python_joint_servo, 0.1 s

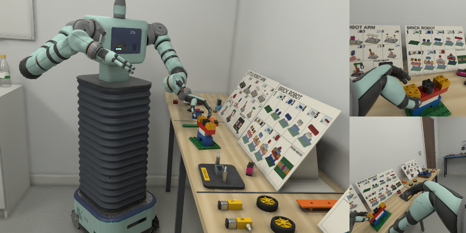R joints 14 57 7 118 89 -64 82, 489 -282 311, 25 80 -54, 95 -30 0, 81, tips 13 -10 103, 18 89 104, 3 89 106. L joints 49 6 -45 71 11 -95 162, 619 21 109, 63 -32 -71, -47 -88 -2, 46, tips 13 -10 104, 18 -68 105, 3 -69 105. Torso joints 300. Base. Camera 1434 -963 464, -68 68 -28, 69 72 7
right.servo_j([0.247, 1.003, 0.129, 2.067, 1.546, -1.120, 1.440])
right.gripper.move(0.081)
right.move_thumb(0.013, -0.010, 0.103)
right.move_index(0.018, 0.089, 0.104)
right.move_middle(0.003, 0.089, 0.106)
left.servo_j([0.860, 0.112, -0.787, 1.236, 0.195, -1.654, 2.823])
left.gripper.move(0.046)
left.move_thumb(0.013, -0.010, 0.104)
left.move_index(0.018, -0.068, 0.105)
left.move_middle(0.003, -0.069, 0.105)
torso.move(0.300)
base.move(0.000, 0.000, 0.000)

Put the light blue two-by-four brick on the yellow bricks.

right.servo_j([0.247, 1.001, 0.128, 2.068, 1.544, -1.120, 1.440])
right.gripper.move(0.076)
right.move_thumb(0.013, -0.004, 0.104)
right.move_index(0.018, 0.083, 0.105)
right.move_middle(0.003, 0.085, 0.106)
left.servo_j([0.855, 0.146, -0.722, 1.384, 0.264, -1.746, 2.739])
left.move_index(0.019, -0.069, 0.105)
left.move_middle(0.004, -0.069, 0.105)
